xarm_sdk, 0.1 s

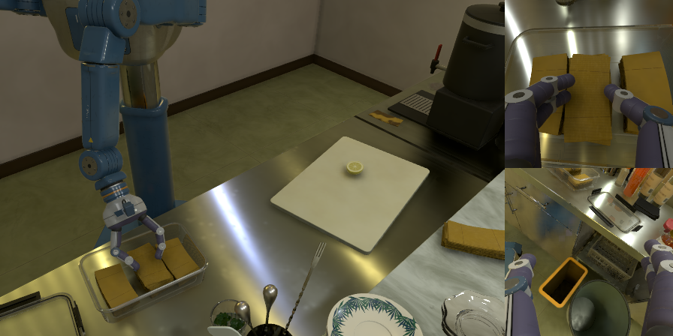R 624 -322 165, 29 81 -52, 94 -12 33, 126, tips 0 -75 146, 12 74 147, -12 74 147. L 649 227 60, 47 49 -73, 62 -78 -12, 37, tips 0 27 145, 12 -24 146, -12 -30 147. Camera 1290 490 816, -80 -5 -60, -9 100 4
right.set_servo_cartesian([624.3, -321.6, 165.5, 147.9, -52.2, 109.0])
right.set_gripper_position(850)
right.move_thumb(0.0, -74.9, 145.6)
right.move_index(11.5, 73.6, 146.7)
right.move_middle(-11.5, 73.6, 146.7)
left.set_servo_cartesian([648.7, 227.1, 60.1, -170.6, -42.1, 32.0])
left.set_gripper_position(249)
left.move_thumb(0.0, 27.3, 145.2)
left.move_index(11.5, -23.9, 145.6)
left.move_middle(-11.5, -29.6, 146.7)

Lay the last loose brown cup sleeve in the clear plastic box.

right.set_servo_cartesian([624.4, -321.5, 165.3, 147.9, -52.2, 108.9])
left.set_servo_cartesian([647.9, 227.4, 63.0, -170.7, -42.1, 32.1])
left.set_gripper_position(148)
left.move_thumb(0.0, 24.6, 144.8)
left.move_index(11.5, -23.7, 145.6)
left.move_middle(-11.5, -25.2, 145.9)
